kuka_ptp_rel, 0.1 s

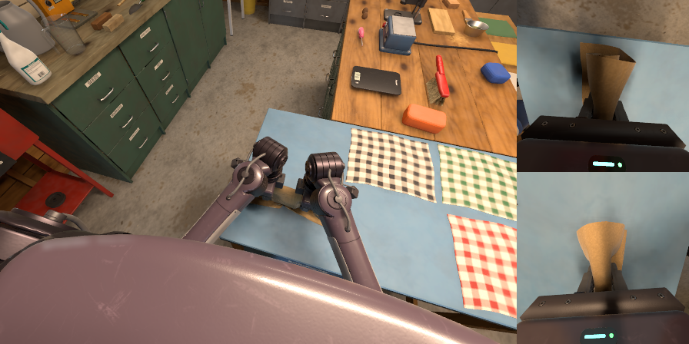R joints 2 3 -32 108 10 -109 -68, 403 -57 909, 1 0 -100, -100 2 -1, 27. L joints 0 1 -26 109 2 -108 -66, 407 69 909, 1 0 -100, 100 0 1, 26. Torso joints 822. Base. Camera 119 18 1517, 50 14 -86, 27 -96 0

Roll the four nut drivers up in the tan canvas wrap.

R: PTP_REL {A1 -0.57, A2 -0.45, A3 0.90, A4 0.06, A5 -0.06, A6 0.29, A7 -0.96}
R: GRIP(36.7)
L: PTP_REL {A1 -0.26, A2 0.06, A3 0.00, A4 -0.08, A5 -0.28, A6 0.30, A7 -0.48}
L: GRIP(41.4)
